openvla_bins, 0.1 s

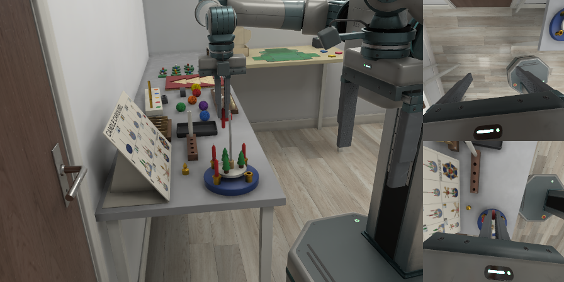R 34 -82 1051, 4 90 43, 100 -6 5, 10. L 254 26 583, 5 91 42, -22 -40 89, 128. Base. Camera 541, -4 -91 -42

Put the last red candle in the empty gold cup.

140 133 116 128 128 128 11 128 128 128 128 128 128 255 128 128 128
